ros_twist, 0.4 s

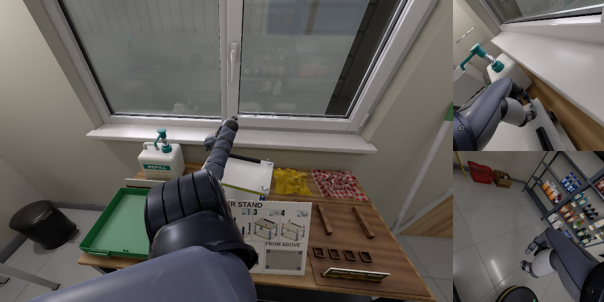R 588 -105 307, 0 -1 -100, 13 -99 1, 7, tips 15 31 125, 16 62 125, 6 44 75, -9 41 66, -21 39 59. L 238 792 216, 7 9 -99, 76 -65 0, 7, tips 16 -31 125, 15 -63 126, 6 -43 74, -10 -40 66, -22 -39 59. Base. Head 72 39. Camera 77 81 797, 24 74 -63, 95 -31 0

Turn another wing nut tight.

right_twist: {linear: {x: 0.000, y: 0.000, z: 0.000}, angular: {x: 0.00, y: 0.00, z: 0.00}}
right_gripper: {position: 0.007}
right_thumb: {thumb_x: 0.000, thumb_y: 0.000, thumb_z: 0.000}
right_index: {index_x: 0.000, index_y: 0.000, index_z: 0.000}
right_middle: {middle_x: 0.000, middle_y: 0.000, middle_z: 0.000}
right_ring: {ring_x: 0.000, ring_y: 0.000, ring_z: 0.000}
right_little: {little_x: 0.000, little_y: 0.000, little_z: 0.000}
left_twist: {linear: {x: 0.002, y: 0.003, z: 0.001}, angular: {x: -0.09, y: 0.22, z: -2.18}}
left_gripper: {position: 0.007}
left_thumb: {thumb_x: 0.000, thumb_y: 0.000, thumb_z: 0.000}
left_index: {index_x: 0.000, index_y: 0.001, index_z: -0.002}
left_middle: {middle_x: 0.000, middle_y: 0.000, middle_z: 0.000}
left_ring: {ring_x: 0.000, ring_y: 0.000, ring_z: 0.000}
left_little: {little_x: 0.000, little_y: 0.000, little_z: 0.000}
cmd_vel: {linear: {x: 0.000, y: 0.000}, angular: {z: 0.000}}
head: {pan: 0.00, tilt: 0.00}
